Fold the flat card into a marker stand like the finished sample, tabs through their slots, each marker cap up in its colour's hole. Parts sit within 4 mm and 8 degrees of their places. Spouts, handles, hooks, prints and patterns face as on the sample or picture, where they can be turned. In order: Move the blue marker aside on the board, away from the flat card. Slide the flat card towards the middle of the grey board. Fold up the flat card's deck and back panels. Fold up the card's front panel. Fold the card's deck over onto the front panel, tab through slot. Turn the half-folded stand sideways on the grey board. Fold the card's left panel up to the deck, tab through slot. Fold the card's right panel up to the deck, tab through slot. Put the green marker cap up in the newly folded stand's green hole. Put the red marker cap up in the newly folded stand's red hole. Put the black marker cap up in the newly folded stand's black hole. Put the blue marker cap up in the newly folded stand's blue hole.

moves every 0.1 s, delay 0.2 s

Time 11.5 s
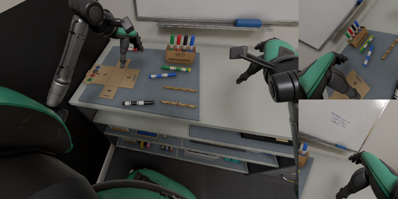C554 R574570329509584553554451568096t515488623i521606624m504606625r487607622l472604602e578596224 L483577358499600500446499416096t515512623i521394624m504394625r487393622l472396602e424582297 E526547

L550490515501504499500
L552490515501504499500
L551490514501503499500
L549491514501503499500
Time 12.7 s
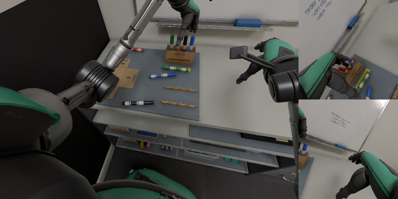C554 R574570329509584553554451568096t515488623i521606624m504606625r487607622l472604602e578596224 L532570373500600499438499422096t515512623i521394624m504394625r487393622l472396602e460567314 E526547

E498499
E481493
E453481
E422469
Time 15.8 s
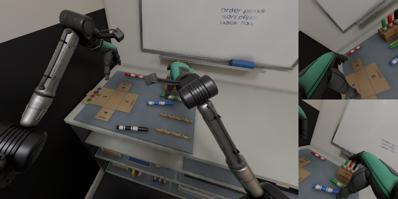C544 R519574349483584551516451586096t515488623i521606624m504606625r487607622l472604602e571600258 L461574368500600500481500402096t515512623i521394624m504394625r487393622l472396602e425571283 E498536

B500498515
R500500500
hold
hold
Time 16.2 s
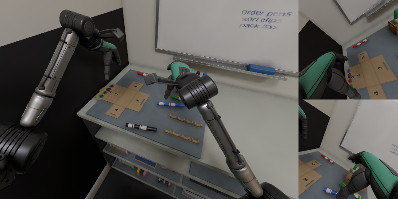C544 R519573349483584551516451586096t515488623i521606624m504606625r487607622l472604602e571600258 L461574368500600500481500402096t515512623i521394624m504394625r487393622l472396602e425571283 E498536

hold
Rm500498500
Ri498500500m500481499r500489501l500498501
Ri496500500m500456485r500458494l502476507
Ri495500500m502444462r502436467l506446496
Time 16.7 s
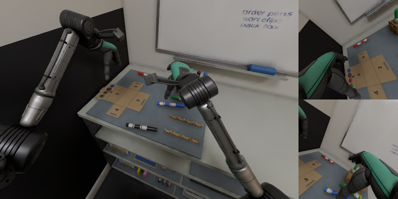C544 R519574349483584551516451586096t515488623i521606624m504605625r487607622l472604602e571600258 L461574368500600500481500402096t515512623i521394624m504394625r487393622l472396602e425571283 E498536

Rm502457456r503448447l507438468
Ri498500500m502481468r502475453l504461454
Rm501495486l502487465
Rm500499493r500500493l501500485
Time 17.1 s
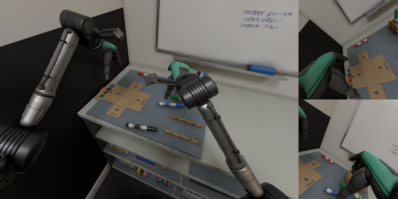C544 R519574349483584551516451586074t515488623i516605624m505548592r489544592l477551599e571600258 L461574368500600500481500402096t515512623i521394624m504394625r487393622l472396602e425571283 E498536

Ri500499500m500500495r500500497l501500493
R501503502498500499500t500506501i499494501
R501508505495500498500t500511501i499489501
R503516510489500497500t500512501i500486501
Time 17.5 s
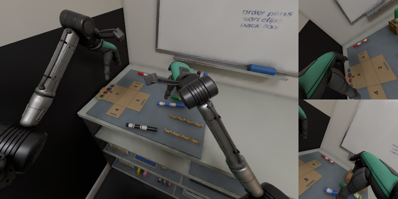C544 R519574349483584551516451586072t515488623i516605624m506543576r490540567l479539562e571600258 L461574368500600500481500402096t515512623i521394624m504394625r487393622l472396602e425571283 E498536

R505526517483500495500t500513500i500486500
R507535522478499493500t500513500i500487500
R507540524475499491500t500513500i500487500e493483528
R507540522477499492500t500514500i500487500e497481528
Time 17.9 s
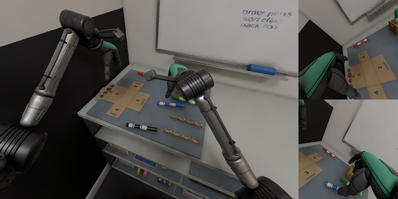C544 R521581353487592538514464592051t515501624i515590625m506544574r490540566l479539559e569598263 L461574368500600500481500402096t515512623i521394624m504394625r487393622l472396602e425571283 E498536

R506537518482500494500t500512500i500488500e501483522
R504532512488500496500t500510500i500495500e501491512
R502527506494500498500t500503500
R500521502498500499500t500508499i501488498m500500499r500501499l500500499
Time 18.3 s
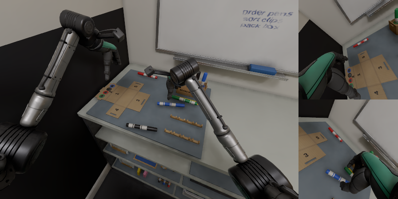C544 R524599362498600504511496599025t515519624i515573625m506544574r490540566l479539559e568590274 L461574368500600500481500402096t515512623i521394624m504394625r487393622l472396602e425571283 E498536

R500514500t499500500i500497500m501500500r500501500l500501500
R500506500500500500500t500507499i500494499m500500499
Rt502520495i502484495m500500498r500500498l500501498
Rt500500501i499503500m500500501r500499500l501500500
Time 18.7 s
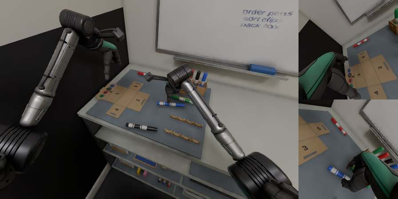C544 R525607363500600500511500599015t515524624i516565624m506544574r490540566l479539559e567591273 L461573368500600500481500402096t515512623i521394624m504394625r487393622l472396602e425571283 E498536

Rt500494501
Rm500500502r500500501l500500501
Ri500505501l500500501
R501500500
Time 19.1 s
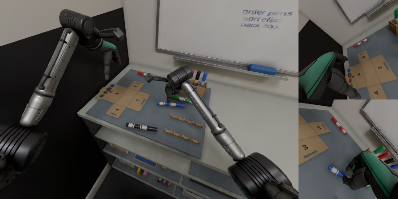C544 R525607363500600500511500599014t515527624i515567625m507544574r490540566l479539559e567591273 L461573368500600500481500402096t515512623i521394624m504394625r487393622l472396602e425571283 E498536

R502503500
R503507499
R504512499
R504515499500501499500
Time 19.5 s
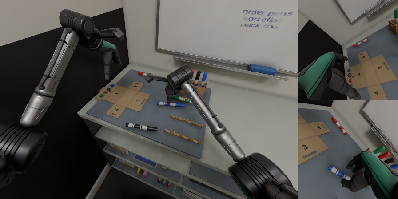C544 R525608363500600500511500599018t515523624i515570625m506544574r490540566l479539560e568591272 L461573368500600500481500402096t515512623i521394624m504394625r487393622l472396602e425571283 E498536

R504516500
R502514500
R501511500
R500506500
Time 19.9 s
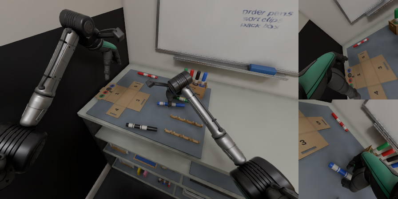C544 R526614362500600500511500599019t515523624i515570625m506544574r490540566l479539560e568593271 L461573368500600500481500402096t515512623i521394624m504394625r487393622l472396602e425571283 E498536

R500502499
R500500499
hold
hold
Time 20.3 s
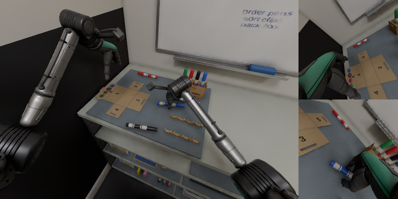C544 R527617362501600500512500599019t515523624i515570625m506544574r490540566l479539560e569593269 L461573368500600500481500402096t515512623i521394624m504394625r487393622l472396602e425571283 E498536

R500500500t500503500i500498500
Rt500505500i500496500
R499500501
Rt500504500i500496500
Rt500504500i500496500
Ri500496500
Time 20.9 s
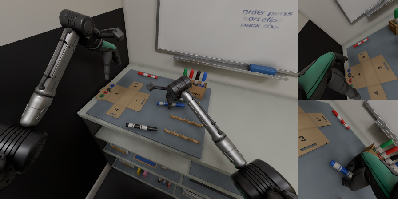C544 R527617363501600500512500599012t515528624i516567625m506544574r490540566l479539560e568593270 L461573368500600500481500402096t515512623i521394624m504394625r487393622l472396602e425571283 E498536

Rt500503500i500496500
Rt500503500i500496500
Rt499504500i500495500
Ri500495500
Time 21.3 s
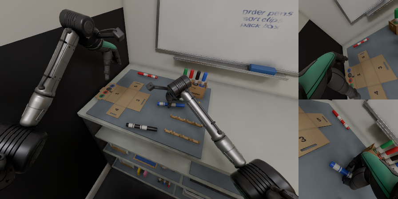C544 R526617363501600500512500599007t515531624i516563625m506544574r490540566l479539560e568593270 L461573368500600500481500402096t515512623i521394624m504394625r487393622l472396602e425571283 E498536

Rt500503499i500496499
Rt501508497i501491496m500500497r500500498l500500498
R501501499499500501500t502513495i503486494r500500497
Ri502487495m500500497l501500497
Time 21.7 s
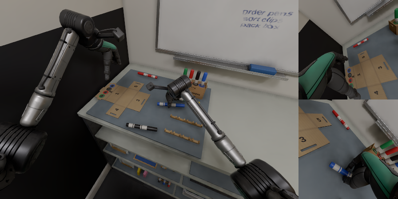C544 R526617363501600500512500599005t515532624i515561626m506544574r490540566l479539560e568593270 L461573368500600500481500402096t515512623i521394624m504394625r487393622l472396602e425571283 E498536

R500499500500500500500t502514496m500500497r500500497
Rm500500497r500500497l501501498
Rm500500497l501500498
Rm500500497r500500497l500500498
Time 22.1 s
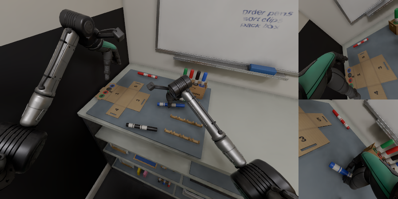C544 R527617363500600499512501599004t515533624i516560625m507544571r490540563l479540557e568593270 L461573368500600500481500402096t515512623i521394624m504394625r487393622l472396602e425571283 E498536

hold
Rt501513496m500500497r500501497l500500498
hold
R500498500m500500497r500501498l500501498
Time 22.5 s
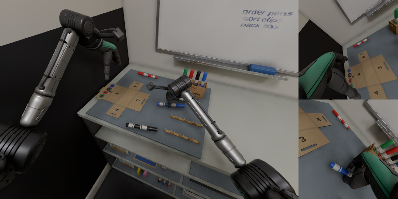C544 R527617363500600500512500599004t515533624i516560625m507544567r490540559l479540554e568593270 L461573368500600500481500402096t515512623i521394624m504394625r487393622l472396602e425571283 E498536

R500495500
R501492497500501500500
R502489492500502500500m500501498r500501499l500501499
R504489482500504500500
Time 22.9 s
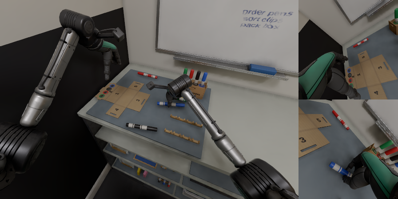C544 R526616363500600500512500599004t515533624i516560625m507544564r490541557l478541552e568593270 L461573368500600500481500402096t515512623i521394624m504394625r487393622l472396602e425571283 E498536

R505491470500507500500
R507495461500510500500r499501499
R508498456500512500500
R508500455499512500500e510511474
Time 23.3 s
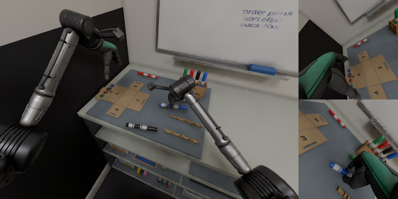C544 R528612353500600500519500598004t515533624i516560625m507545563r490542556l478542551e570595266 L461573368500600500481500402096t515512623i521394624m504394625r487393622l472396602e425571283 E498536

R508502457499511500500
R507504464499509500500
R505507473499507500500
R502509484
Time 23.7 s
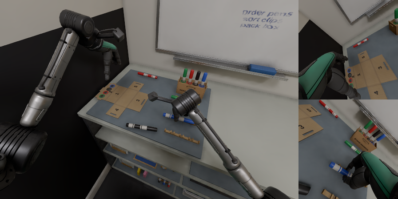C544 R532612334499600500536500593004t515533624i516560625m507545563r490542556l478542551e575601253 L461574369500600500481500402096t515512623i521394624m504394625r487393622l472396602e425571283 E498536

R501510493
R500508498
R500506499
hold
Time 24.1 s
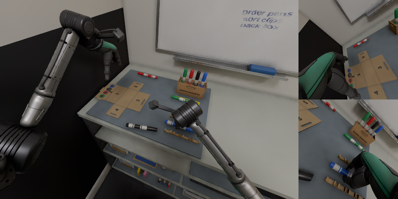C544 R533616330499600500539500592004t515533624i516560625m507545563r490542556l478542551e576602249 L461574368500600500481500402096t515512623i521394624m504394625r487393622l472396602e425571283 E498536

R500501500500501500500
hold
R500500500
hold
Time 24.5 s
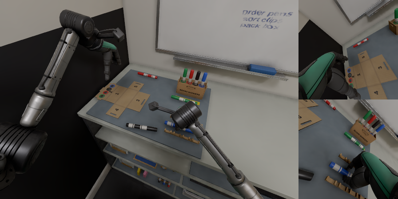C544 R533617330499600500540501592004t515533624i516560625m507545563r490542556l478542551e576602249 L461574368500600500481500402096t515512623i521394624m504394625r487393622l472396602e425571283 E498536

Rt501507498i501494498
Rt500499500i500499500
Ri500501500
Rt500498500i500501500
Rt500498500i500502500
Rt500498500i500503500
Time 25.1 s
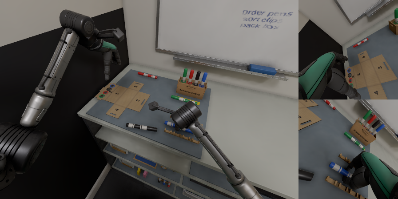C544 R533617330499600500540501592007t515531624i515562625m507545563r490542556l478542551e576602249 L461574368500600500481500402096t515512623i521394624m504394625r487393622l472396602e425571283 E498536

Rt500494500i500507500m500499504r500500503l500499501
Rt500494500r500499504l501497503
Rm500498508r500498507l501498505
Rm499499507l501499503
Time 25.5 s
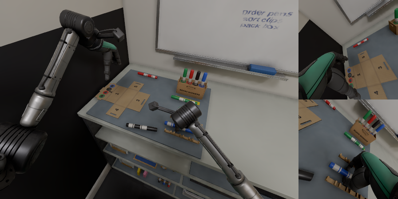C544 R533617330499600500540501592015t515526624i515568625m507544565r490542558l478540552e576602249 L461574368500600500481500402096t515512623i521394624m504394625r487393622l472396602e425571283 E498536

Rm499500506r500500504l500500502
Rr500500502l500500502
Rm500500502r500500502
Ri499500500m500500502r500500502
